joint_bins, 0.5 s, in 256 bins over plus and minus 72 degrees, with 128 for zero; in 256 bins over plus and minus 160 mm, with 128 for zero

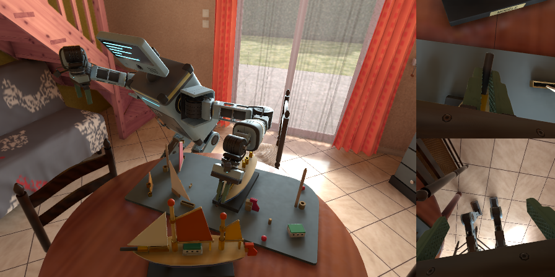R joints 144 25 -72 92 -69 115 -106, 477 -114 322, 0 0 -100, 0 -100 0, 110. L joints 126 122 -89 112 86 -63 8, 331 664 107, 48 15 -86, 30 -95 0, 11. Torso joints 290. Base. Camera 858 1113 779, -61 -60 -51, -71 70 1

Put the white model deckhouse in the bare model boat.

128 128 128 128 128 128 128 255 128 129 130 129 129 127 128 65 128 128 128 128
